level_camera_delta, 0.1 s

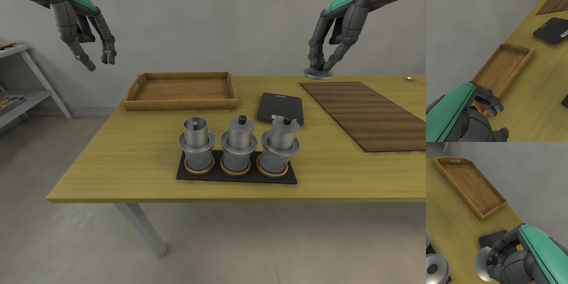R 227 113 360, 0 100 0, -34 0 94, 9, tips 15 34 125, 24 60 126, 6 56 125, -10 43 56, -22 42 51. L -234 109 361, 1 100 1, -34 1 -94, 27, tips 15 -25 125, 23 -68 126, 6 -67 126, -10 -40 66, -22 -39 59. Base. Head 0 24. Camera 529, 0 69 73, 100 0 0

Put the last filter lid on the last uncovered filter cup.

R473504495500498500491t503511497i498490497m500498499r500500500l500500500 L500500500500500500501t500500500i500499500m500500500r500500499l500500499 B500500500
